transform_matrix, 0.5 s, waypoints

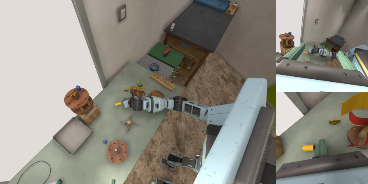R 636 -349 845, 62 -37 -69, -63 -77 -14, 0. L 399 118 1297, 28 -95 -12, -95 -29 10, 110. Base. Camera 424 75 1757, 13 -50 -86, -94 -34 5
right matrix: 0.479 -0.625 0.616 0.636 -0.523 -0.767 -0.372 -0.349 0.705 -0.144 -0.694 0.845; gripper: 0.000
left matrix: 0.127 -0.952 0.279 0.399 -0.082 -0.291 -0.953 0.118 0.988 0.099 -0.115 1.297; gripper: 0.110
base: 0.000 0.000 0.000

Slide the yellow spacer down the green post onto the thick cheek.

right matrix: 0.206 -0.832 0.516 0.647 -0.910 -0.357 -0.212 -0.335 0.360 -0.426 -0.830 0.854; gripper: 0.044
